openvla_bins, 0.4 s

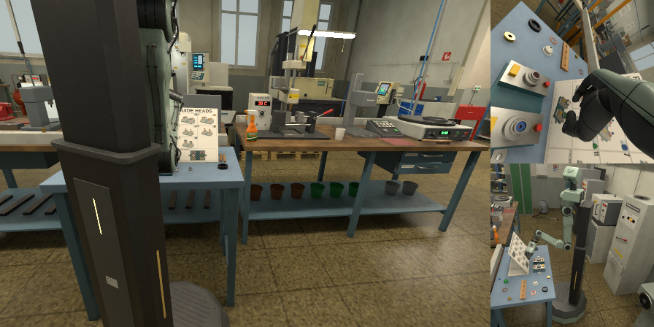R -428 -101 1146, 2 80 61, -96 -15 23, 12, tips 22 34 128, 23 79 131, 8 52 89, -13 48 80. Base. Camera 1320, 5 -93 -37

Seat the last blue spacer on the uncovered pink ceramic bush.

92 126 127 120 154 140 28 128 128 128 128 128 128 128 128 128 128 128 128 128 128 128
